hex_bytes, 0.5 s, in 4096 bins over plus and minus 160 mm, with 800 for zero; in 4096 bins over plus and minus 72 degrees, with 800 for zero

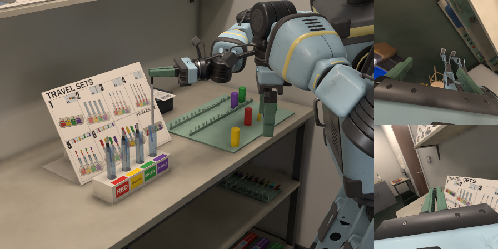R -95 477 1482, -97 0 -23, -23 0 97, 7. L 169 426 1016, 0 100 0, 6 0 100, 110. Base. Camera 807, 0 40 92, 100 -1 0

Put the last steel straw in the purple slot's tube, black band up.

71D7D581A800800800F1D800800800800800800000800800800
